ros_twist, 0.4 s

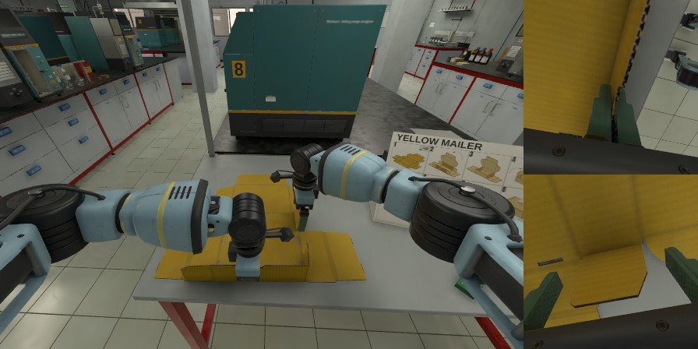R 620 -108 895, -2 0 -100, 100 1 -2, 109. L 421 36 890, 0 0 -100, -100 -2 0, 2. Base. Camera 164 2 1393, 80 2 -60, 2 -100 0

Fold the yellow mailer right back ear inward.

right_twist: {linear: {x: -0.039, y: 0.000, z: 0.002}, angular: {x: 0.00, y: 0.02, z: 0.00}}
right_gripper: {position: 0.100}
left_twist: {linear: {x: 0.000, y: 0.000, z: 0.000}, angular: {x: 0.00, y: 0.00, z: 0.00}}
left_gripper: {position: 0.000}
cmd_vel: {linear: {x: 0.000, y: 0.000}, angular: {z: 0.000}}
